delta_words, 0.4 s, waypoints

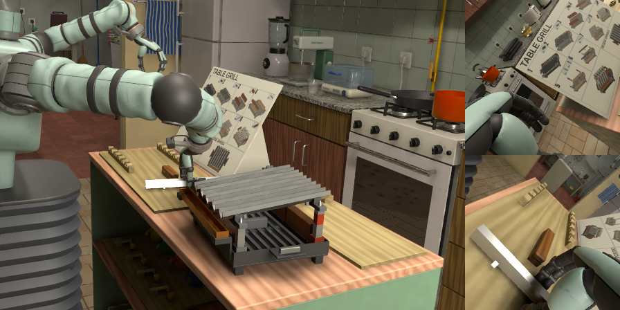R -94 436 1311, 0 100 -1, -29 1 96, 30, tips 12 18 105, 18 60 106, 4 61 105. L -255 223 1798, 0 100 -1, -100 0 -2, 40, tips 13 -13 104, 18 -65 105, 3 -66 105. Base. Camera 1340, 1 27 96, 100 -4 0

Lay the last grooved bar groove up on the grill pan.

R right 0 close 19t500510500i500487499m500491500 L right 0 open 1t500500500i500500500m500500500
